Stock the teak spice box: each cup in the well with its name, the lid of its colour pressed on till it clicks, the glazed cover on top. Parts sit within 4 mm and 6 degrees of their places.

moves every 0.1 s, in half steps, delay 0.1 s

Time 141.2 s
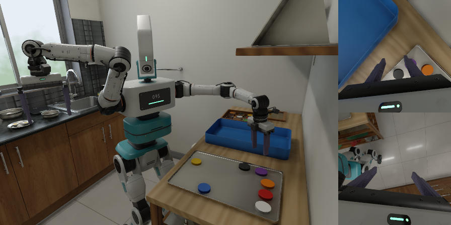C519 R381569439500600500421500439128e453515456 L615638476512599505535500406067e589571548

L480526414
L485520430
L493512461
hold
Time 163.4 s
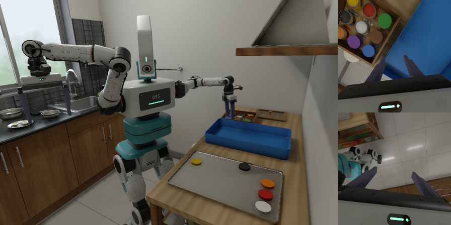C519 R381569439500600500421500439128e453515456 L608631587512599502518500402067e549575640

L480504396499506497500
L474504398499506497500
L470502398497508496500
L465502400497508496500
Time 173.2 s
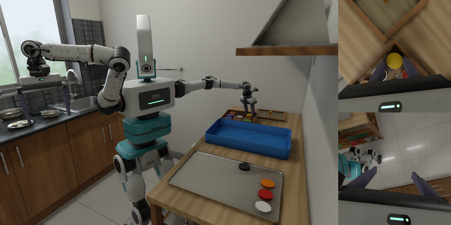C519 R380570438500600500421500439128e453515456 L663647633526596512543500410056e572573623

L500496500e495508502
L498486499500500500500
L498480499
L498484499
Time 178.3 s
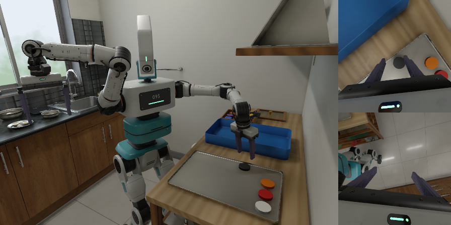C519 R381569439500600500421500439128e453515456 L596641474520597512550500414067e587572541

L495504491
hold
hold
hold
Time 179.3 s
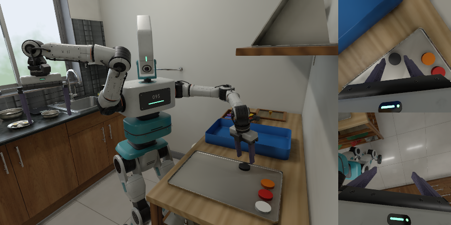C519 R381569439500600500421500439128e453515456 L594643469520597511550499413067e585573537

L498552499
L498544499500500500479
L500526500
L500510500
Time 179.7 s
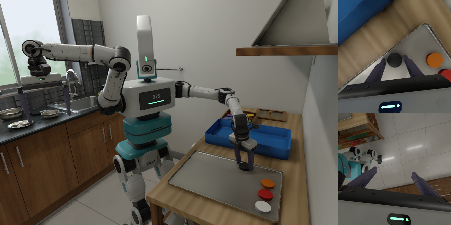C519 R381569439500600500421500439128e453515456 L594654470520597511550500413067e584577536

hold
hold
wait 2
L501470503
L504440511
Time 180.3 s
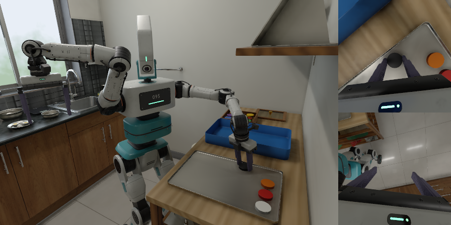C519 R381569439500600500421500439128e453515456 L594653470520597511550500413056e584578536

L512432539
L520442568
L526456587
L529466595
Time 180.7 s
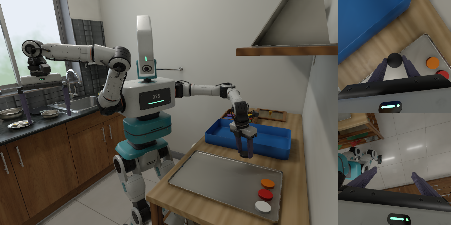C519 R381569439500600500421500439128e453515456 L597640480521597510550499413056e588572546

L530472597
L530476597
L532480598
L531486600
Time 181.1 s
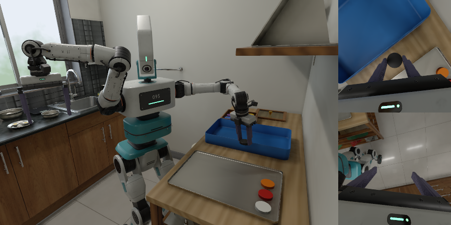C519 R381569439500600500421500439128e453515456 L605633505520597510550499413056e592569573

L531494600e490494598
L531496600
L531498600
L531500600
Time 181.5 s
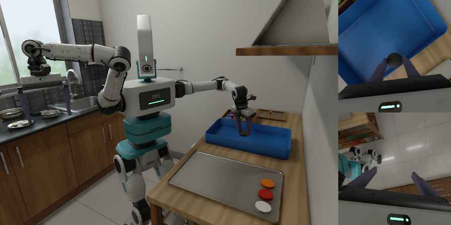C519 R381569439500600500421500439128e453515456 L611632524520597510550499413056e590569589

L532500598
L532500598
L531500600
L531500600
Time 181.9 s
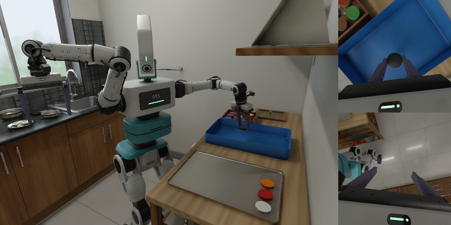C519 R381569439500600500421500439128e453515456 L619632549520597511550499413056e580572613

L533500601
L533498601
L531498600
L531500600e455510542
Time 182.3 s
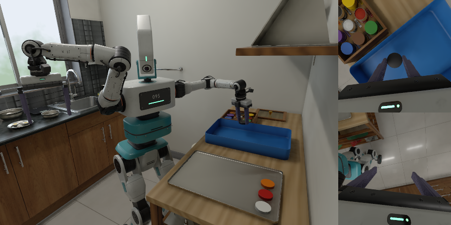C519 R381569439500600500421500439128e453515456 L625632572520597511550499413056e569573626

L531500600e460512536
L531500600e463510531
L531498600e467504526
L531500600e472506520
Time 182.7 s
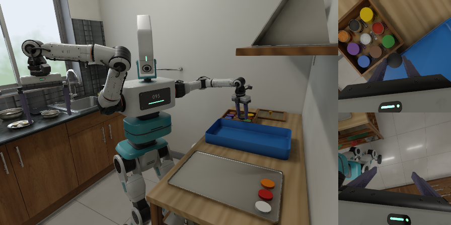C519 R381569439500600500421500439128e453515456 L632632591519598510550499413056e563575632

L533500601
L531500600
L531500600
L531498600e496504503
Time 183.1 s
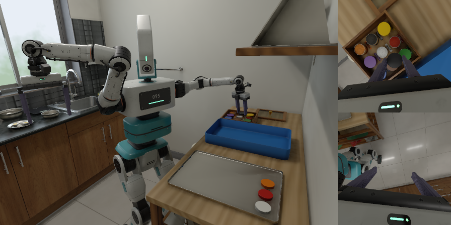C519 R381569439500600500421500439128e453515456 L638632614519598510550499413056e557576636

L532498598
L531500596
L527500585
L522500569
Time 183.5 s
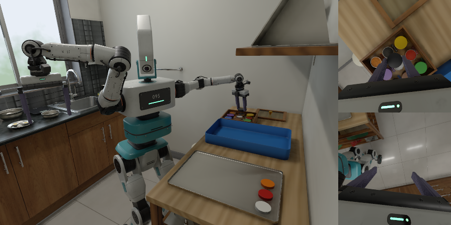C519 R381569439500600500421500439128e453515456 L645632635519598510550499413056e557575636

L513498538
L506498510
hold
hold
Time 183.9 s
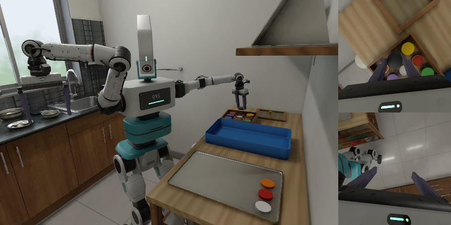C519 R381569439500600500421500439128e453515456 L647631642520597511550499413056e559575634

L501532498
L501560498e500516500
L501558498
L501544498
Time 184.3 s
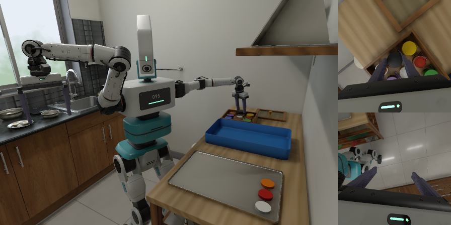C519 R381569439500600500421500439128e453515456 L648640642520597511550500413056e559576634

L500536500
L502530501
L502528501
L502530501
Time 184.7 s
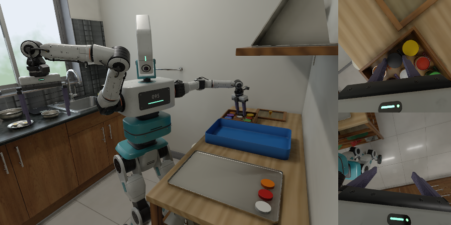C519 R380570438500600500421500439128e453515456 L648646642521597511550500413057e559577634

hold
hold
L499506502
L497496501
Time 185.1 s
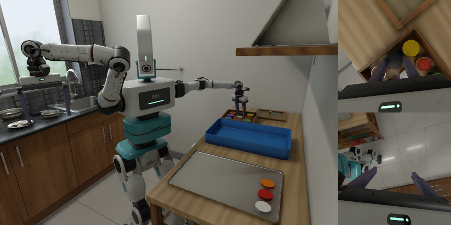C519 R380570438500600500421500439128e453515456 L648647642520597511550500413055e560577634

L498486499
L498478499
hold
L500494500
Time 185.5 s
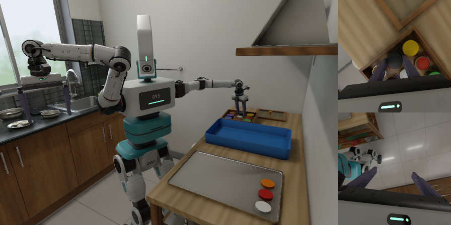C519 R381569439500600500421500439128e453515456 L648644642520597511550499413055e559576634

hold
hold
L501510498
L500522500500500500510
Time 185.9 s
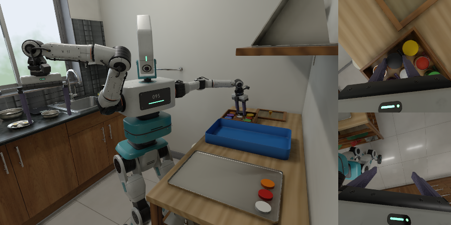C519 R381569439500600500421500439128e453515456 L648644642520597511550499413055e559576634

L500516500500500500506
L500506500
hold
hold
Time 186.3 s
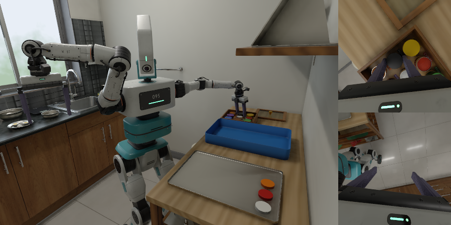C519 R381569439500600500421500439128e453515456 L648647642520597511550500413063e559577634

hold
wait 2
L500478500
L500454500e497500501
L500434500e503496499
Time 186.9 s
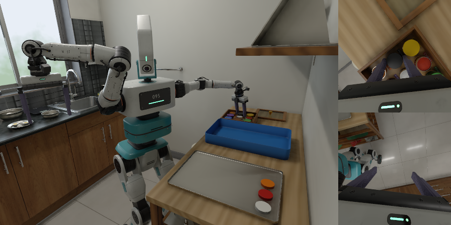C519 R381569439500600500421500439128e453515456 L648645642520597511550499413061e559576634

L500426500e504494497
L500436500
L500450500
L500474500
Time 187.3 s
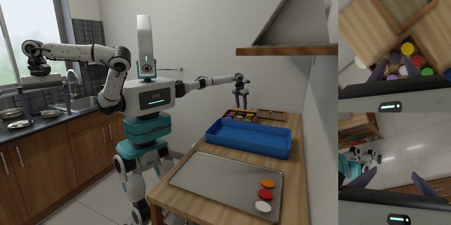C519 R381569439500600500421500439128e453515456 L648630642520597511550499413061e560575634

L500492500
hold
hold
B500500499
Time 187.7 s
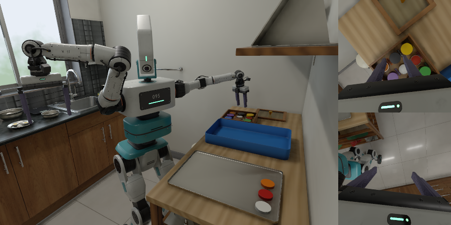C519 R381569439500600500421500439128e453515456 L648627642520597511550499413061e560574634

B500500491
B499500476
L502500496 B498500460
R497500501 B497500447
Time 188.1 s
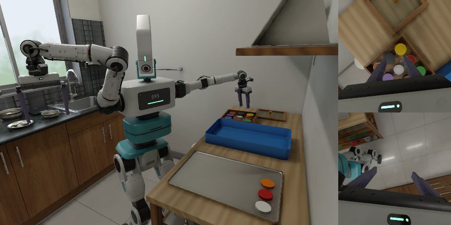C519 R374569445500600500417500444128e447515457 L654627629521597509544499410061e566574627

L501500498 B497500439
R497500501 L501500498 B497500434
B497500434
B498500438
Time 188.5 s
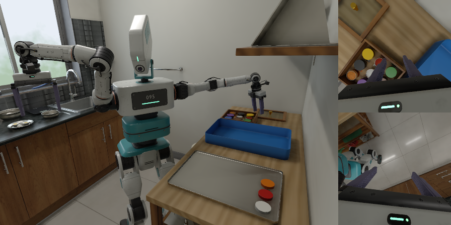C519 R357569462500600500409500460128e433515461 L665627595522597506528499404061e577574611

B498501447
B498501459
L499502502 B499500475
R503500499 L498500504 B500499491
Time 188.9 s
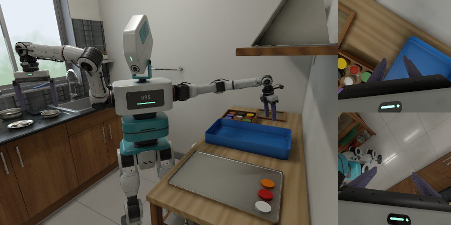C519 R345569479500600500404500474128e419514467 L670627564522597503513500401061e586574591

L500500504
hold
hold
hold
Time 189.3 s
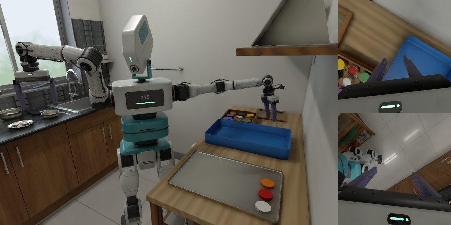C519 R345569480500600500403500474128e418515468 L670627564522597502513500401061e586574590

L498500495500502500506
L486502471500506500500
L472504444500512500500
L460506422500518500500
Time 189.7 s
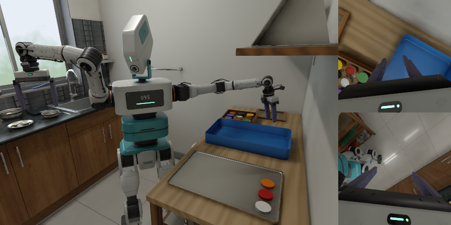C519 R345569480500600500403500474128e418515468 L668627559523597502509500400061e586574590

L455506411498520499500
L452506407498520499500e503506495
L451506405500522500500e510504485
L452506403500522500500e509500482
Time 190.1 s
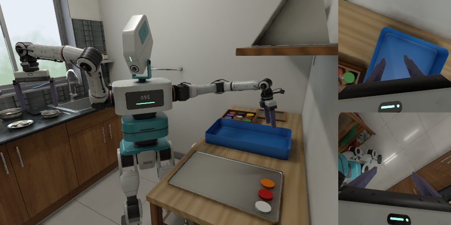C519 R345569480500600500403500474128e418515468 L658628539524597498494499400067e586575590

L451508405498522499500e513498478
L453506405497522501500e516494472
L450506406499520502500e517496466
L451506405498520499500e519494461
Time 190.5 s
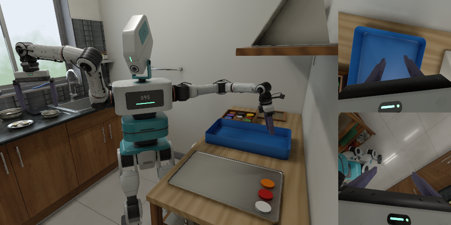C519 R345569480500600500403500474128e418515468 L646630516523597494476499403067e590574583

L453506405498522499500e517496457
L451508405500522500500
L451508405500522500500
L450508406498522499500
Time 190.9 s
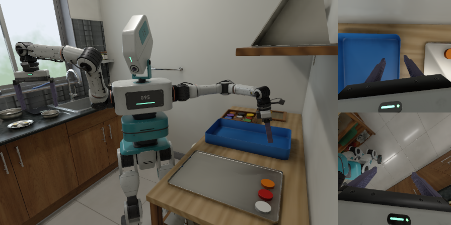C519 R345569480500600500403500474128e418515468 L636632497523597490462500408067e593573575

L452506407498520499500
L453508405498520499500
L451510405498522499500
L450510406498522499500
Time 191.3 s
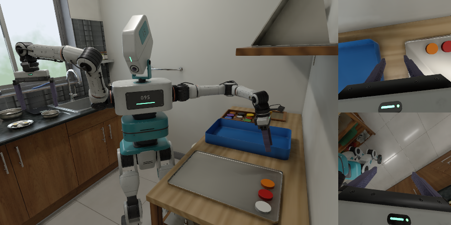C519 R345569480500600500403500474128e418515468 L625633476522597486448499415067e597572561

L452508407498522499500
L453510405500522500500e498492423
L451512405500520500500e492492420
L450512406498520499500e489498423
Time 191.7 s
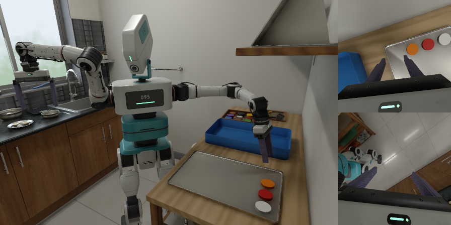C519 R345569480500600500403500474128e418514468 L615636455519597483434500425067e597571544

L452510407498522499500e484502423
L452508407498522499500e479500420
L450510406498522499500
L450512406498522499500
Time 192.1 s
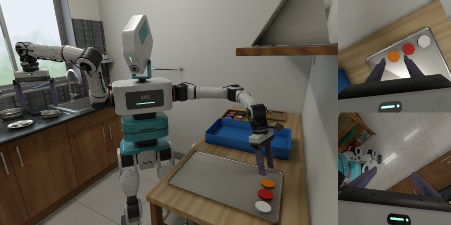C519 R345569480500600500403500474128e418515468 L604638434516596479423500437067e594571526

L450512406498520499500
L452510407498520499500
L454510408498520499500
L458508419499518497500
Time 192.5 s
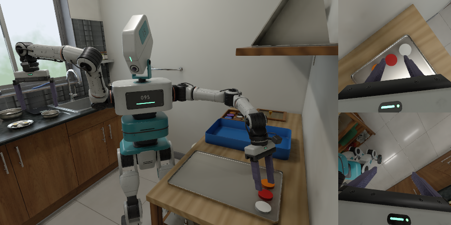C519 R345569480500600500403500474128e418515468 L591641411512596476412499452067e581573502

L467506437499514497500
L482504464498508499500
hold
hold
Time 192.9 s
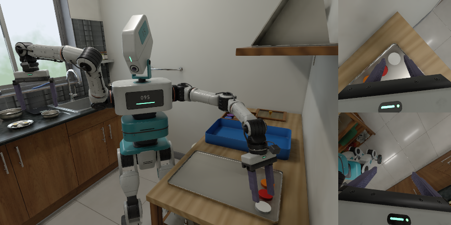C519 R345569480500600500403500474128e418515468 L587642402511596475409500458067e574574493

L502500501498500499500
L500500500
hold
L502504501
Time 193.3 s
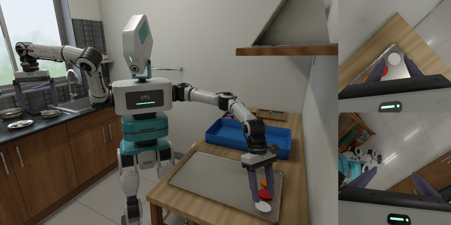C519 R345569480500600500403500474128e418515468 L587642402512596474409500458067e574574494

L504524502
L506546501
L504552500
L500546500500500500479
